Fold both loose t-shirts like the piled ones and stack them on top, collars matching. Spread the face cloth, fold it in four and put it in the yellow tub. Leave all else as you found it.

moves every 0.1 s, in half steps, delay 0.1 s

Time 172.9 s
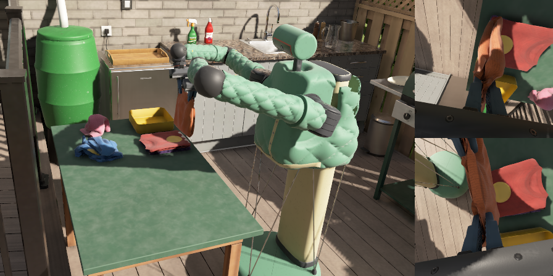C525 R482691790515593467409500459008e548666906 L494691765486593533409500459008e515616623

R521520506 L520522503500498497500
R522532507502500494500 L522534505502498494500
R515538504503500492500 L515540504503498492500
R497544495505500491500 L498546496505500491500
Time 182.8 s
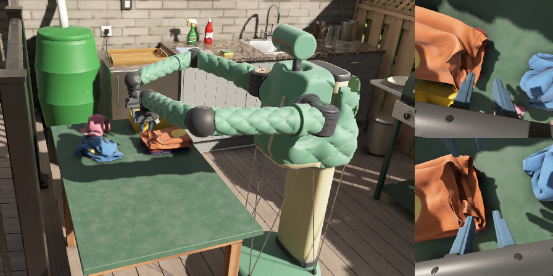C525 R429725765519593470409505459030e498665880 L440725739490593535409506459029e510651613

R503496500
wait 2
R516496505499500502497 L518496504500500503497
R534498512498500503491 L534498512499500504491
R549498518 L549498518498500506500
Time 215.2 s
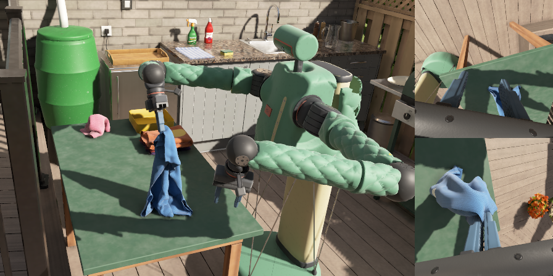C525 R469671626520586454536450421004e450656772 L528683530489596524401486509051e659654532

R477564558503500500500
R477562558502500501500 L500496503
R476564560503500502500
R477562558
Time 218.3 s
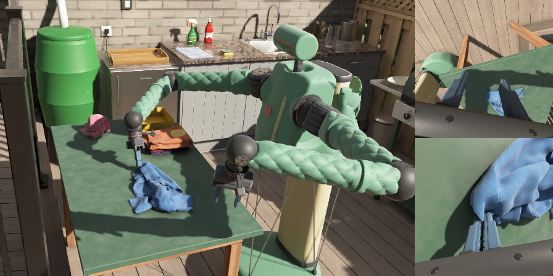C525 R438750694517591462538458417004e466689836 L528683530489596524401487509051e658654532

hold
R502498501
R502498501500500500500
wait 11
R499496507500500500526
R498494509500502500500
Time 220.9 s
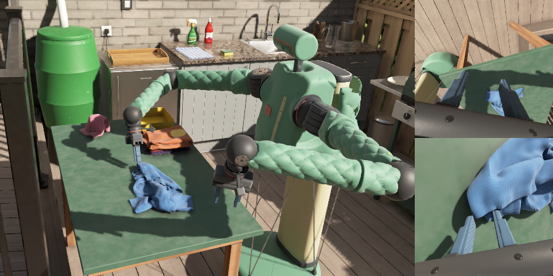C525 R436744698516592465533461414030e467687838 L528683530489596524401487509051e658654532

R508430496521526499500e476458469
R517436478521532499504
R529446464520534501500
R535454459518534499500
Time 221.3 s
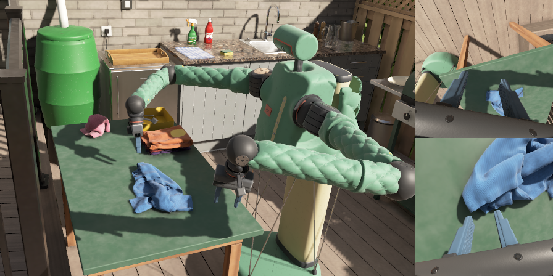C525 R438730696510597476515474404034e463678834 L528683530489596524401487509051e658654532

R535466459518534499500
R532474459518534499500
R534480458517534501500
R535484459516534502500
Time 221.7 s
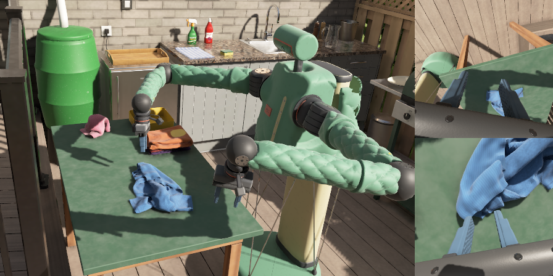C525 R445724687506599487491487401034e458674821 L528683530489596524401487509051e658654532

R534488460515532504500e476480425
R530492465515528504500e479486430 Le484496498
R524494470512522504500e483490441
R519496479508516503500 Le488488498
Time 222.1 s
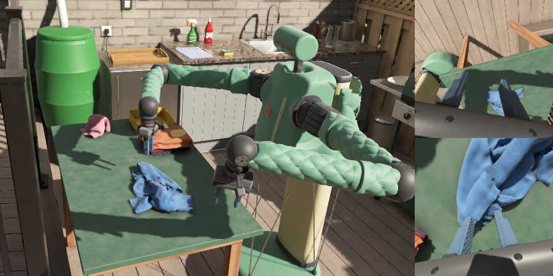C525 R452722678501600497470498405034e453670808 L528683530489596524401487509051e658654532

R512500492e493504467
hold
hold
hold
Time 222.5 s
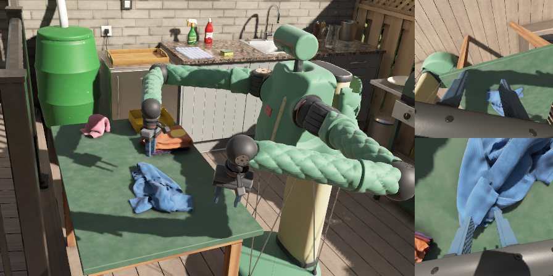C525 R454723676500600500465500406034e452669803 L528683530489597524401487509051e658653532

hold
hold
R499514492
R496534482498502499503
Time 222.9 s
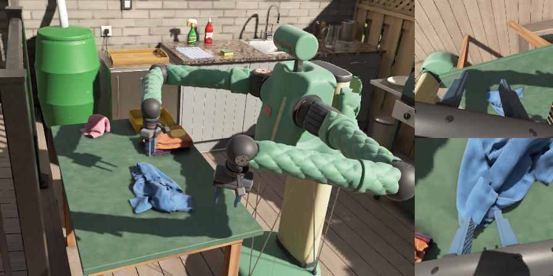C525 R454723676500600500465500406034e452669803 L528683530489596524401486509051e658653532

R495554478
R495564478500500500500
R496570482
R499572489500500500500
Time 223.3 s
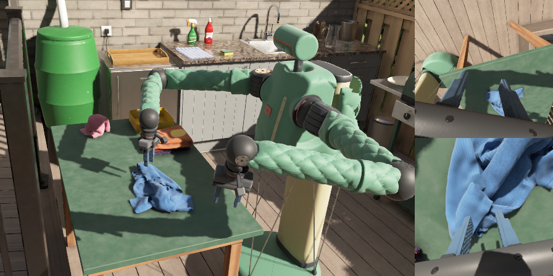C525 R452735671500600500464500407037e452674799 L528683530489596524401487509051e658653532

R501566496
R500560500
R499548502
R500536503e500516487
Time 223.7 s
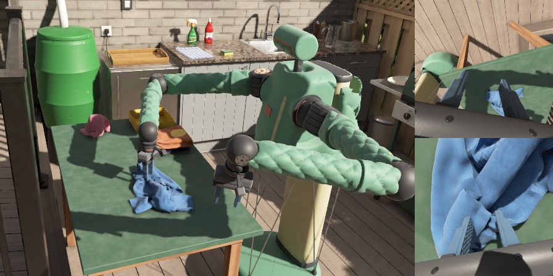C525 R452748669501600500464500407037e452681796 L528683530489596524401486509051e658653532

R502516501
R502502501
hold
hold
hold
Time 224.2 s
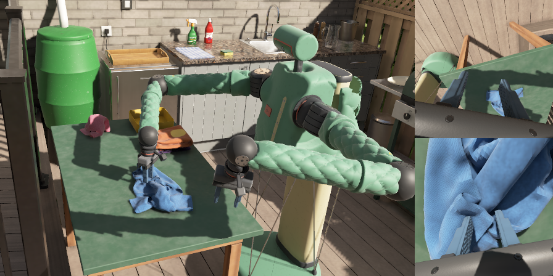C525 R452752669500600500464500407037e452683796 L528683530489596524401486509051e658653532

R502498504500500500495
R502498504500500500488
R503496505
R502496507500500500482
hold
R501498506500500500476
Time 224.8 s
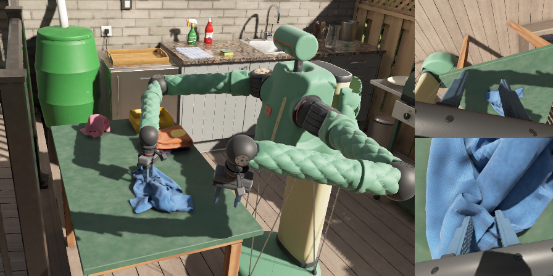C525 R452752670501600500464500407037e452683796 L528683530489596524401487509051e658653532

R502498504
R503498505500500500490
R503498505500500500495
R502498507500500500493
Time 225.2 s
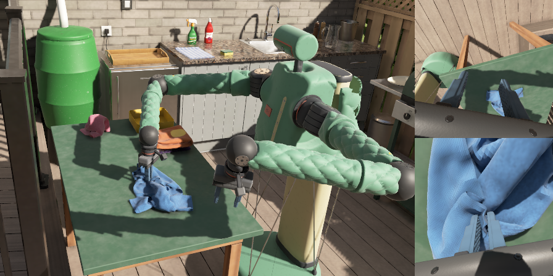C525 R453752671501600500464500407013e452683797 L528683530489596524401487509051e658653532

R501496506500500500494
R501496506
hold
hold
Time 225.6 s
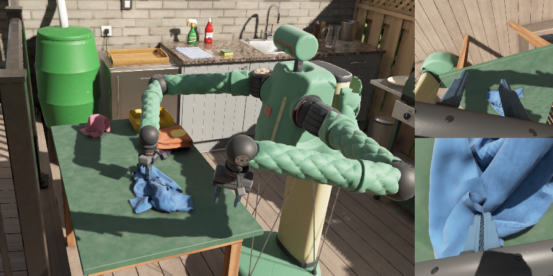C525 R453752671501600500464500407003e452683797 L528683530489596524401486509051e658653532

hold
R502498501
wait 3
R502488504 L478498518497498498497
R502480504499498502500 L453500534495494496500
R502472504 L428502553495492496500
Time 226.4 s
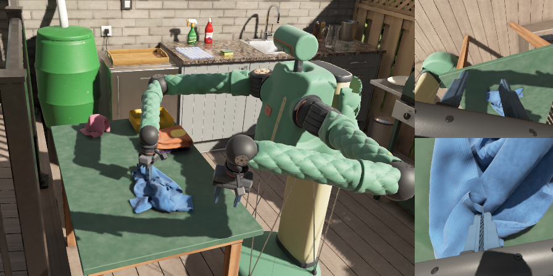C525 R453751671501600500464501407003e452682798 L527683531489597523401487508051e657653532

R503468505500496500500 L413504561494490495500
R505464507500496500500 L409506566494490495500e394470498
R507464508 L410508569494488495500
R507466508499496502500 L416508571494488495500
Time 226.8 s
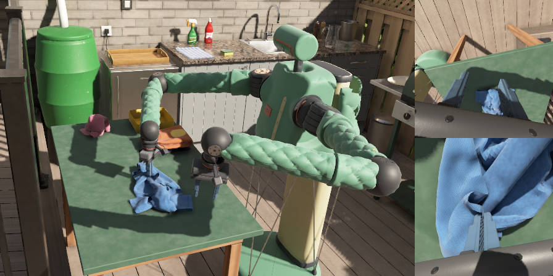C525 R453746672500600500467500406003e452680798 L510685542492598519400491502048e640648530

R508468509 L417508572494488495497
R508472509500494500500 L419510574492490497500e389476514
R508476512500492500500 L422512573492490497500
R509476515500488500500 L421512578492490497497
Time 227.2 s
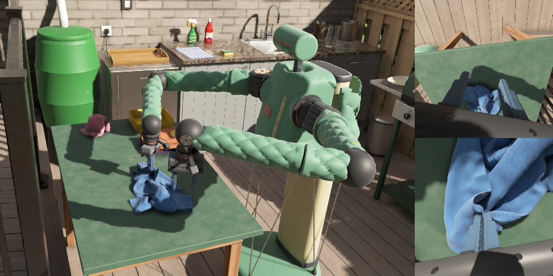C525 R454740673500600500469500405003e452677800 L492687556494599514400495494047e621643532

R511476519500486500500 L420514579494492498500
R511478521500484500500 L421518580494492498500
R513478526500484500500 L420520582494492498500e385490536
R513480528500484500500 L423520582494492498500e385486542
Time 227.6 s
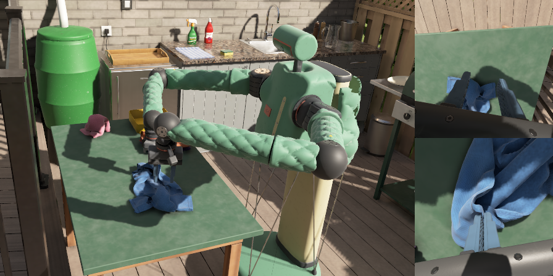C525 R456736677500600500479500402003e453675803 L475691571496600509401497488044e601640536

R515478532500484500500 L423520584494492498497
R517482534498482499500 L429522584494492498500
R517484534498482499500 L432524586494492498500
R517488534500484500500 L438524588494492498500
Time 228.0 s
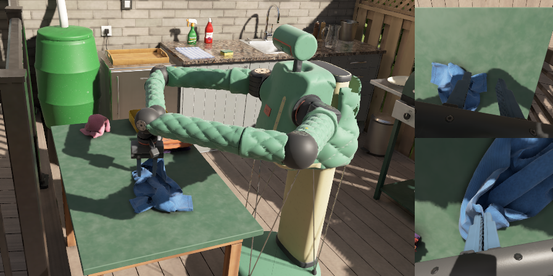C525 R459732683500600499490499400003e454673809 L459696588498600505402499482041e580637544

R519488531500484500500 L445524589494492498500e401502557
R521492532502482501500 L451528591494492498500e404506560
R520496529500480503500 L455528592496490499497e413510559
R523500529498480506500 L460532593499490502500e416518558
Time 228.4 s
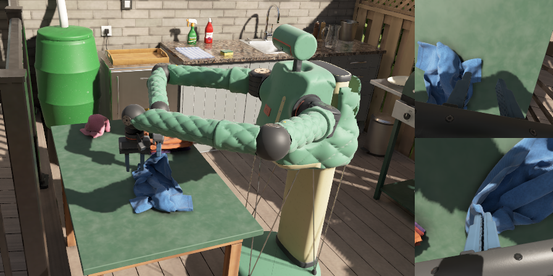C525 R462730689500600499503499400003e456671816 L446702606501600500403501477041e562637554

R525500527498478509500 L460534596500490500500e420520559
R526504528498478509500 L462534593500490500500e422526560
R529508528499478507500 L464536594502490501500e426526561
R530512529499478507500 L466540598502490501500
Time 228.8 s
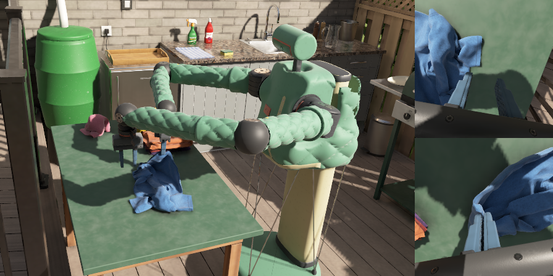C525 R466731695495600498518499402003e458671822 L437709625501600500405501469038e548639564

R530512526499478507500 L470538593499490502500
R531514525498478509500 L474540591499490502500
R529514521499480507500 L478536579502492501500
R525512517499486504500 L484526562502494501500
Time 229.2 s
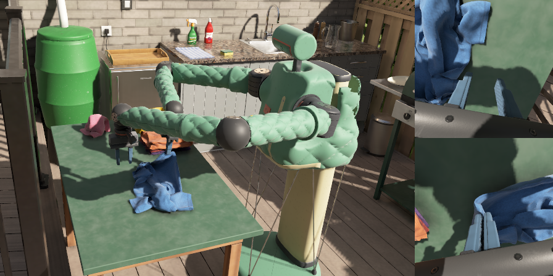C525 R472734701490599495533499406003e460672828 L430718645501600499407501463038e535643576

R517508514500490503500 L491518544502496501500
L499510524
L501502508500498500500
hold
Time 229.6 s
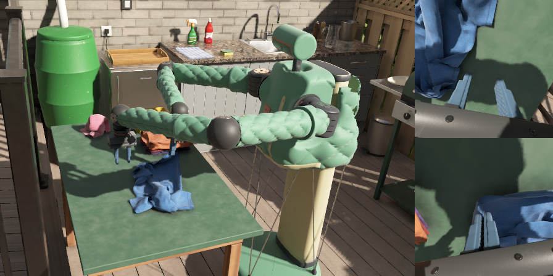C525 R475737704488599494541500409003e462673831 L427723655501600500409501460038e529646582

R504498498499500502500
hold
hold
hold
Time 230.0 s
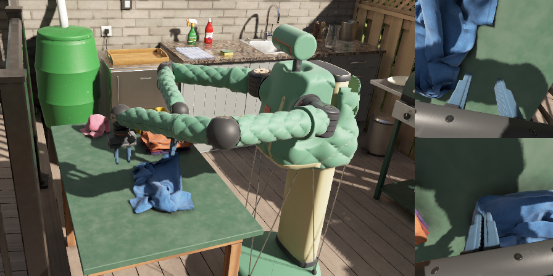C525 R475737704487599494541499409003e462674831 L427723655501600500409501459038e529646582

hold
R502496497 L504496495
R504496495 L505498494
R504496495
hold
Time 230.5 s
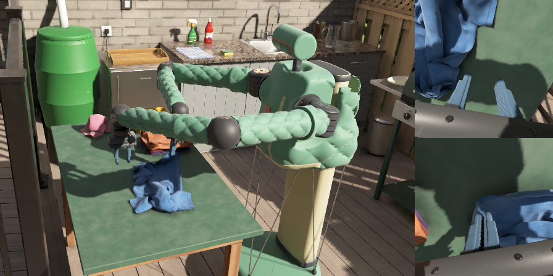C525 R476737704487599493541499409003e462674831 L427723654501600500409501459038e529646582

hold
L512506517499492502500
L521518535499482502500e486510517
Re497496495 L532534550500472500500e481516521
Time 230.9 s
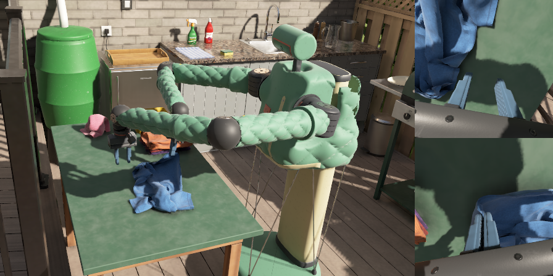C525 R476737704487599493541499409003e461674830 L427724655501600500410500457038e529646582

L533544554502466501500e480522522
L532554553502464501500
L527558547500464500500
L518560535500468500500
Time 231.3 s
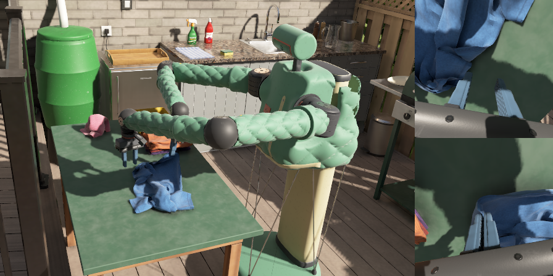C525 R476737704487599494541499409003e461673830 L433733666500600500421500438038e527648585

L515564527500474500500
L512566520500478503500
L509562515500482503500
L508552509500486500500
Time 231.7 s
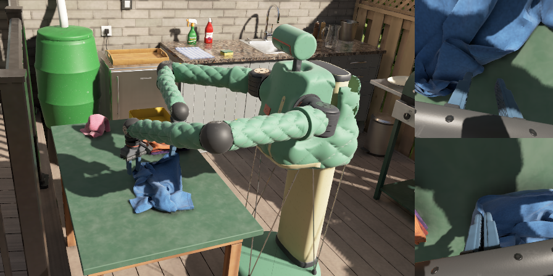C525 R476737704487599493541499409003e461673830 L436747672500600500435500424038e524654588

L505534504500490500500
L503516500
L503504500
hold
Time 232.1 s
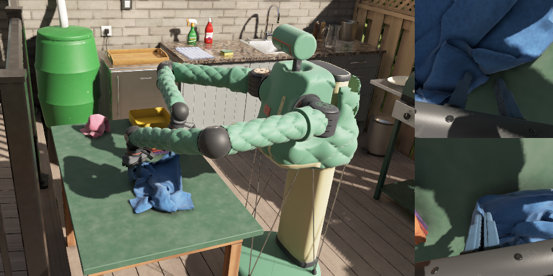C525 R476737704487599493541499409003e461673830 L436755674500600500441499419038e522659589

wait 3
L504500501
L506500502501498498500
hold
hold
